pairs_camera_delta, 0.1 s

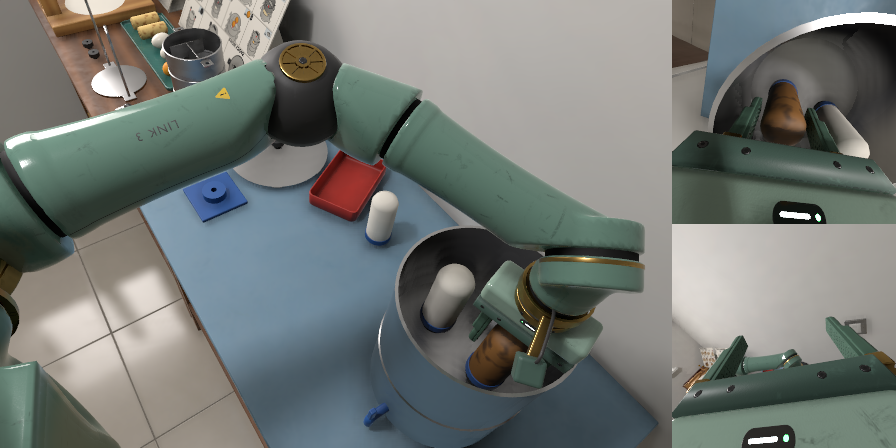R 202 48 58, 47 -63 62, 84 53 -9, 110. L 203 153 556, -7 60 79, -73 -57 37, 59. Base. Camera 737, 6 -61 -79

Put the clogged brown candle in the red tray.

R: position x=+0 y=+0 z=+0 | L: position x=+0 y=+0 z=+0 rotation rx=+0.0 ry=+0.5 rz=+0.4 | base forward=+0 left=+0 turn_left=+0.0
